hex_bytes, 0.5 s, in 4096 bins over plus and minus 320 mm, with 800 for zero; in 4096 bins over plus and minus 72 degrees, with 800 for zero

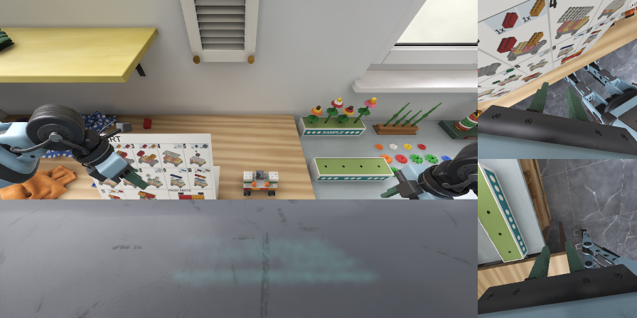R 438 452 146, -1 100 0, 1 0 -100, 30. L -286 419 196, 25 96 -9, 76 -25 -60, 35. Base. Head 0 57. Camera 625, 0 84 55, 100 0 0

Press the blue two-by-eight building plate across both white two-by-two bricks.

800800800800800800B9569359373887D854650AF4800800800800800
